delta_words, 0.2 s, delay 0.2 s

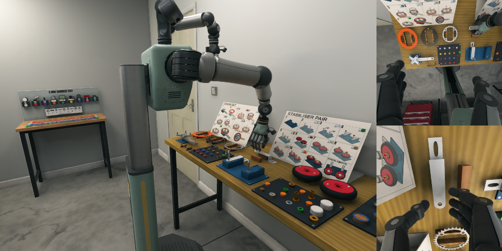R 424 438 1166, -6 100 3, -86 -4 -51, 37, tips 0 -28 144, 23 26 147, 0 27 147, -23 26 147. L 165 -34 1354, 0 100 0, 36 0 -93, 126, tips 0 76 145, 23 -74 147, 0 -74 147, -23 -74 147. Base. Camera 495, -1 24 97, 100 3 0

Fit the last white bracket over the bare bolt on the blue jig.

R left 1 down 10 tipaway 0t500500500i500501500m500500500r500500500 L right 0 B500500500
